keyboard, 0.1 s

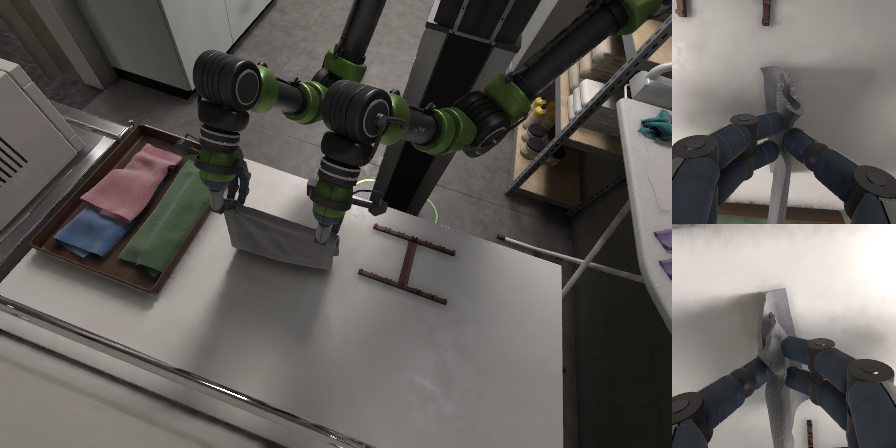R -152 560 355, 0 100 0, 33 0 95, 3, tips 0 -13 144, 12 6 147, -12 6 145. L 35 538 285, 0 100 0, -32 0 -95, 0, tips 0 8 145, 12 -8 147, -12 -10 147. Base. Camera 1628, 8 87 48, 100 -9 0

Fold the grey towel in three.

R> a2 f7 s6 x3 L> a2 f7 s6 x1
